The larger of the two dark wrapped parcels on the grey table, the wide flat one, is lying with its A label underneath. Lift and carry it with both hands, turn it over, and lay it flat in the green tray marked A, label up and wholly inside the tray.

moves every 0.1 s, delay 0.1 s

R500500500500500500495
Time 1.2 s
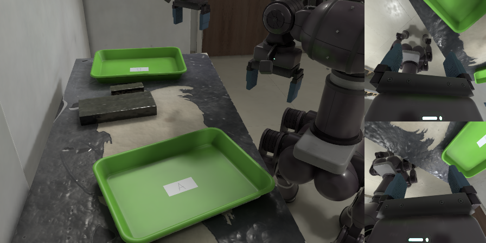C533 R510587521500600500420500560094e543500591 L557600427500600500420500560094e627563377

R494503496500502500500 L497501503499502501500
R484508490500505500486 L491503507498505503500
R471516484500508500500 L484505512497509505500
R462521479500511500483 L479506515496512507497
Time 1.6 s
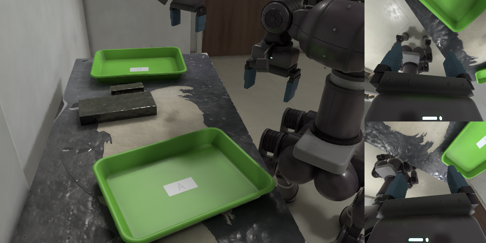C533 R506589519500600500423500564083e539501589 L555601428498600499423499564094e626563378

R458524476500512500500 L477506517495513508500
R458525475500513500495 L476507517494513509500
R458527476500512501500 L477508517494513508500
R459528477500512501496 L477508517495513508500
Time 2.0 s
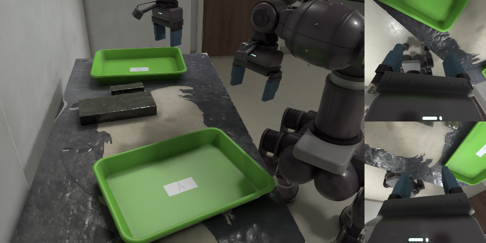C533 R489599509501600500435501576068e522511581 L545604435486599493436496577091e619563382

R460529477500512501500 L478508517496513508500
R460531477500512500500 L478508517495513508500
R461532477500512500500 L479509517495512508500
R461533478500512501500 L479510516495512507500
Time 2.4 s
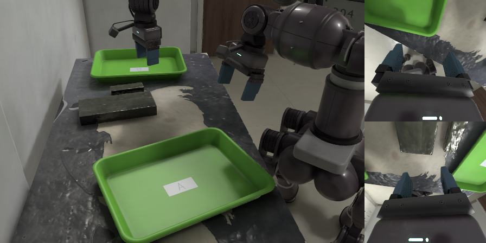C533 R473611499501600500449500586064e507526573 L536607442474596489452496587091e613563388

R463535479500511501500 L480510515496511507500
R464536479500510501500 L480510515496511507500
R467536481500509501500e484536473 L482510515496510507500
R470534483500509501500e487532473 L484510513496509506500
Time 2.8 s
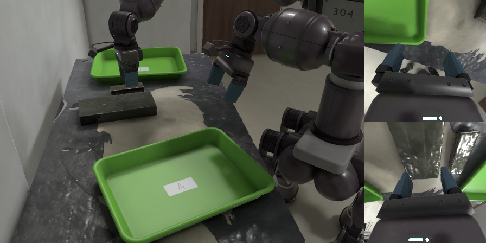C533 R459626491501600500462500593064e498543563 L528611448463592489466498594091e608564393

R476528486500507501500e491526477 L488508510497508505500
R482522490500505500500 L491506507498506503500
R489513494500503501500 L494503504499503502500
L498502503500501501500
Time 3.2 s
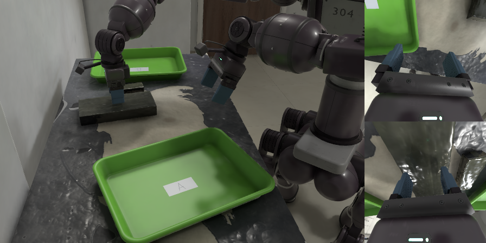C533 R450637486501600500471500596064e494555553 L523614452456589489476500597091e606566397

hold
R500499500500500500500
hold
hold
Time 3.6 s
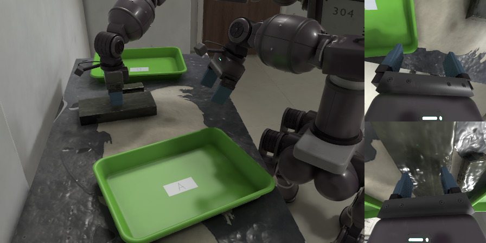C533 R449637485500600500472500596064e494556552 L523614452456589489476500597091e605566397

R500503500
R500505500
R500506501
R499506500
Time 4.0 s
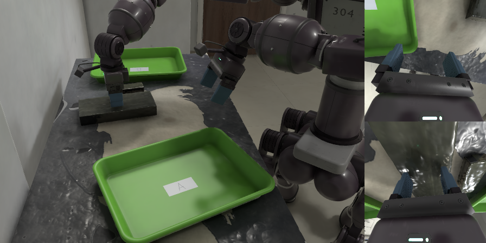C533 R449639485500600500472500596064e493557551 L523614452456589489476500597091e605566397

R500506500
R500506500
R500506500
R500500500
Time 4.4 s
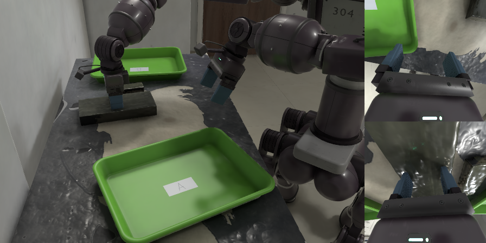C533 R449640485500600500472500596064e493558551 L523614452456589489476500597091e605566397

hold
hold
hold
hold
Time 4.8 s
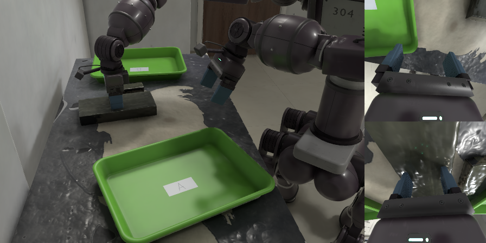C533 R449640485500600500472500596064e493558551 L523614452456589489476500597091e605566397

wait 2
R500502500
R501503500
R507505500
R515506501
R527505504
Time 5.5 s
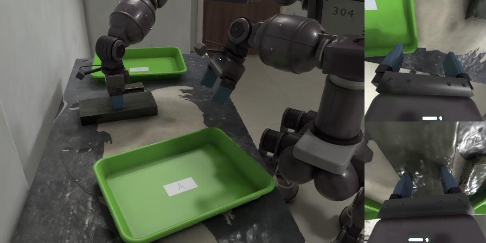C533 R451641485500600499472501596064e493558551 L523614452456589489476500597091e605566397

R536505506501499500500
R541505506
R543504505
R543504505501499500500
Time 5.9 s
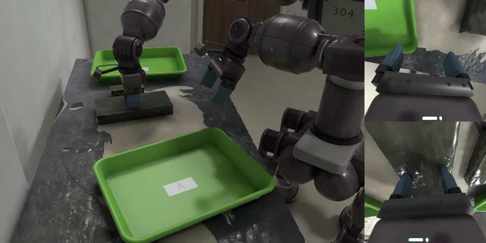C533 R465640487500600499471501596064e495553557 L523615452456589489476500597091e605566397

R543504506
R544504506
R544504506501499500500
R543504506
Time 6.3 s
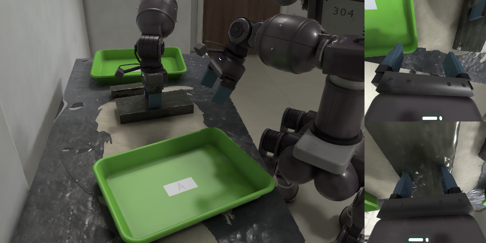C533 R482640488500600499470501595064e497549561 L523614452456589489476500597091e605566397

R542504506
R540504505501499500500
R536504505
R529504504
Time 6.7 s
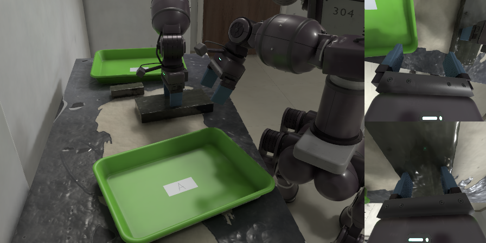C533 R497640490500600499469501595064e498547564 L523614452456589489476500597091e605566397

R521504503
R512503502
hold
hold
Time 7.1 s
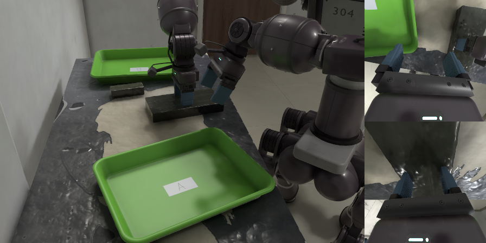C533 R505640491500600499469501595064e498546564 L523614452456589489476500597091e605566397

hold
R500490505 L500502499
R498479511500499503510 L499505498500500500495
R494475523498500510500 L494514505500498500500
R492482535496500515519 L488524514500497500491
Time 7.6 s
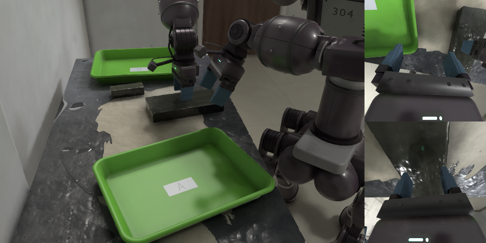C533 R504635494497600499469500595064e500542566 L522616452456589489476500597091e605566397

R491491542495500518500 L484532520500497500500
R491496542494500519526 L483532519500497500500
R492500539494500518500 L485530516500497500500
R493504536495500516504 L487526514500497500496
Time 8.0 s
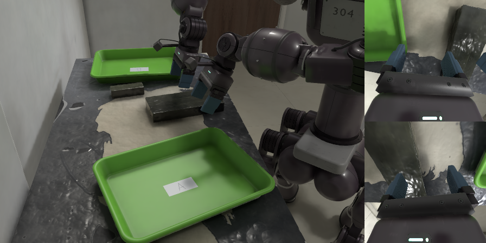C533 R500631510472596491469500595090e508526574 L516628459457589487472500596082e600572406

R494507529496499512500 L490521511
R496507521497499509500 L493515508
R497504511 L496508503500499500500
hold
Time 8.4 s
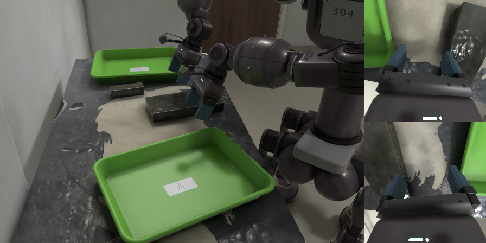C533 R498634521458590486469500595094e512520576 L512635463457589486470500595078e597577414

hold
hold
R500501500500500500488
R500502499 L500502501
R501504497 L500504501
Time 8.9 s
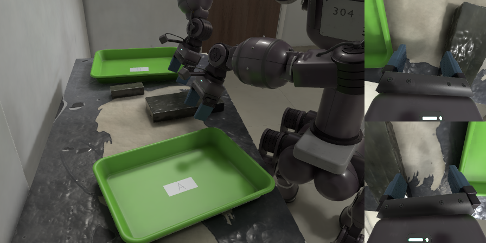C533 R498634521458589486468500595094e512520576 L512636463457589486469500595078e597577415

R501505496 L500505501
R501505496 L500505501
R501505498 L500505501
R500506499 L500506501
